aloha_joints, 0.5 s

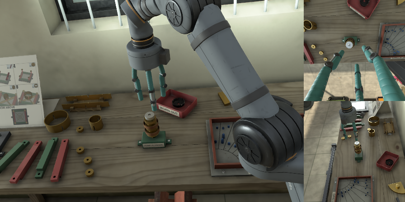R joints 11 42 39 75 -22 77 156, 481 -376 1042, 0 -1 -100, -76 -64 0, 70. Torso joints 822. Camera 349 396 1626, 14 -79 -60, -99 -7 -13
[0.185, 0.730, 0.683, 1.310, -0.383, 1.345, 2.720, 0.55, 0.822]

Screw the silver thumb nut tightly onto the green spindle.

[0.131, 0.816, 0.549, 1.460, -0.381, 1.337, 2.691, 0.55, 0.822]
